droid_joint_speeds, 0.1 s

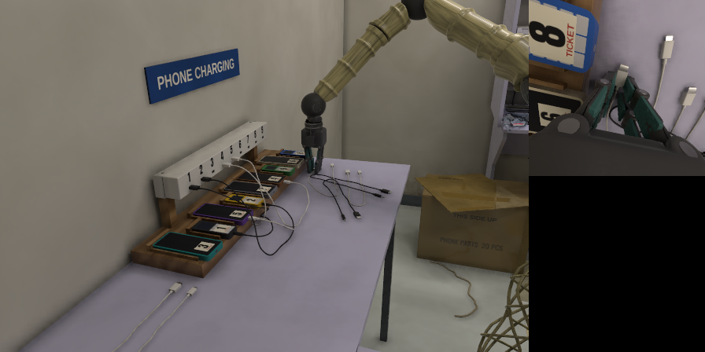R joints 146 55 -5 100 -60 -47 127, 624 -632 818, -1 0 -100, -88 48 1, 15. Torso joints 595. Base. Camera 901 799 1356, -6 -93 -36, -100 8 -5

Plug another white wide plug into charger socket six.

[0.00, 0.00, 0.00, 0.00, 0.00, 0.00, 0.00, 1.00, 0.000, 0.000, 0.000, 0.00]
